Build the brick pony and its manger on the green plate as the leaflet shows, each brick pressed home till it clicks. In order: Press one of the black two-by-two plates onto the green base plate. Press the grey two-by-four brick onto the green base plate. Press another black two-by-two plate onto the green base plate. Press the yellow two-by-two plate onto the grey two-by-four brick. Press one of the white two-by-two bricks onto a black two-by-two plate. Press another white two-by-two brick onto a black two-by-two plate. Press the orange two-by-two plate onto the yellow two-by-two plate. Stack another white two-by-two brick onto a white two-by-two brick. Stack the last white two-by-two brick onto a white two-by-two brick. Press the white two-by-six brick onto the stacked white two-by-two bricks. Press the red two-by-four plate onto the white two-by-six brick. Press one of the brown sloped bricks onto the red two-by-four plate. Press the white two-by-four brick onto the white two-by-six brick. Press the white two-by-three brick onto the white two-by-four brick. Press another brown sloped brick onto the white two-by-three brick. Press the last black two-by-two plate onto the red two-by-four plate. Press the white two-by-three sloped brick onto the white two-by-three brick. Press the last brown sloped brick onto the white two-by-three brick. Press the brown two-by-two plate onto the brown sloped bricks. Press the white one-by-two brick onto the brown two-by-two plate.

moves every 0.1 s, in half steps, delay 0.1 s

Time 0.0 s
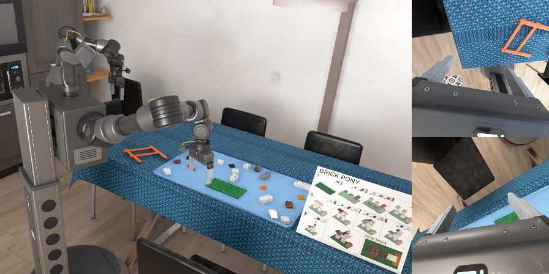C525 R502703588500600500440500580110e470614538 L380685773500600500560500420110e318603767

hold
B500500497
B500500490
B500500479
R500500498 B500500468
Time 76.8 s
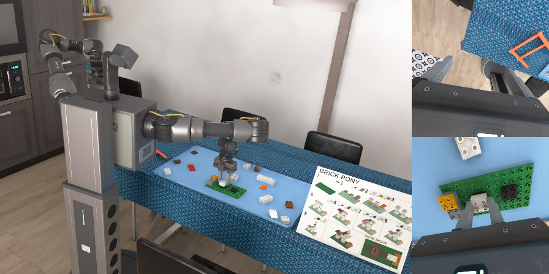C525 R535751658500600500583500445030e559657609 L356685764500600500591500458110e305603729

R498502500
R498504500
R500506500
R500510500
R500516500
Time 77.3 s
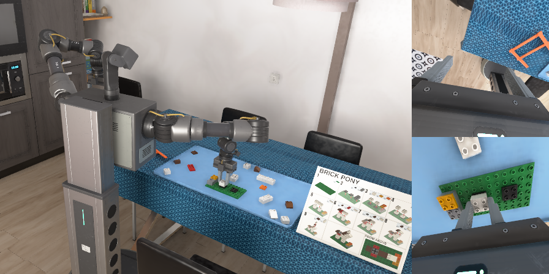C525 R534751658500600500583500445030e559657609 L356684764500600500591500458110e305603729

R500524498
R500526498
hold
R500520498
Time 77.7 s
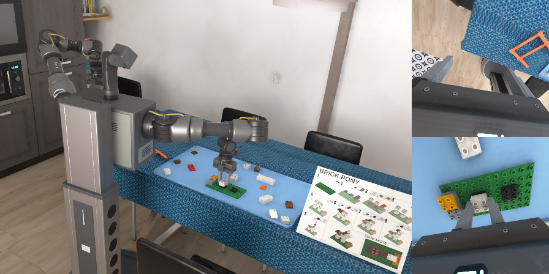C525 R534752658501600500583499445031e559657609 L355685764500600500591500458110e305603729

R500514498
hold
R500512500
hold
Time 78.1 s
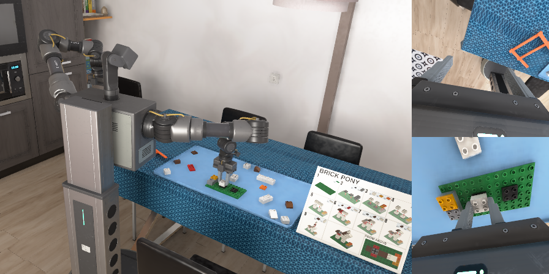C525 R534752658501600500583500445030e559657609 L356685764500600500591500458110e305603729

hold
R502506500
R502500500
hold
R500502502
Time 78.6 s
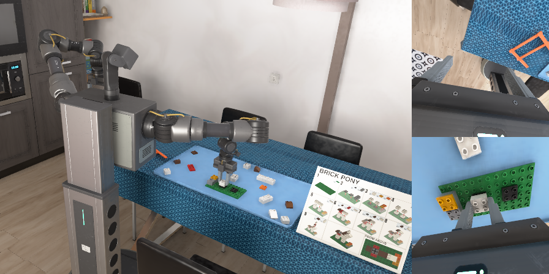C525 R535752658500600500583500445030e559657609 L356685764500600500591500458110e305603729

hold
R496502500
R498502498
R498500496
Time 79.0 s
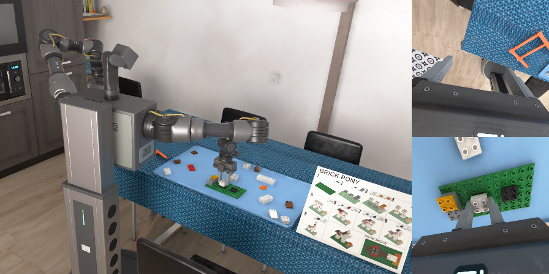C525 R534752658500600500583500445030e559657610 L356684764500600500591500458110e305603729

R500500496
R502500498
R502502500
R500504502
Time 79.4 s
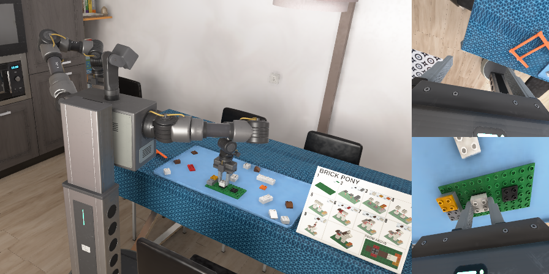C525 R534752658500600500583500445030e559657609 L356684764500600500591500458110e305603729

R500510502
R500516502
R500516502
hold
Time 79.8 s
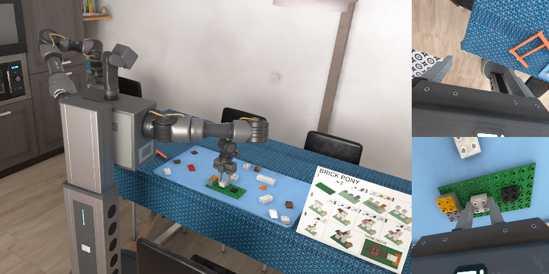C525 R534753658500600500583500445030e559658610 L356684764500600500591500458110e305603729

R500508502
R500504502
hold
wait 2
R500500500500500500500
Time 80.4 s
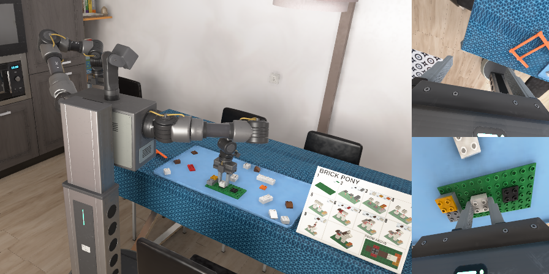C525 R534753658500600500583500445030e559658610 L356684764500600500591500458110e305603729

hold
hold
hold
R500500500500500500514
hold
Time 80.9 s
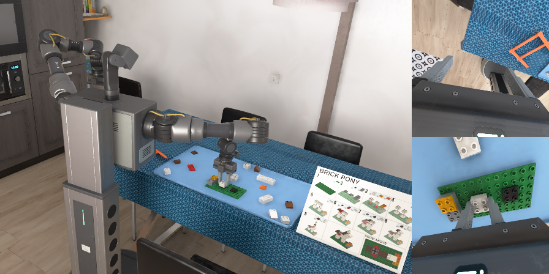C525 R534753658500600500583500445030e559658610 L356684764500600500591500458110e305603729

hold
hold
R500496500
R500486502
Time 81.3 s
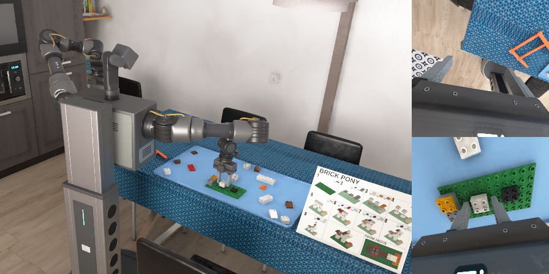C525 R534753658500600500583500445044e559658610 L356684764500600500591500458110e305603729

R503472508
R512454519500502500500
R524448537
R540458559500502500500
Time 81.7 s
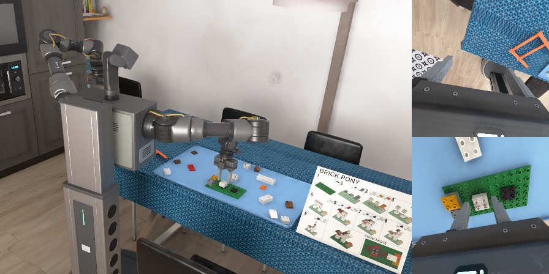C525 R535748660500600500583500444044e559656610 L356684764500600500591500458110e305603729

R555478581500504500500
R565498598500504500500e495484578
R572510609500504500500
R576516611500504500500
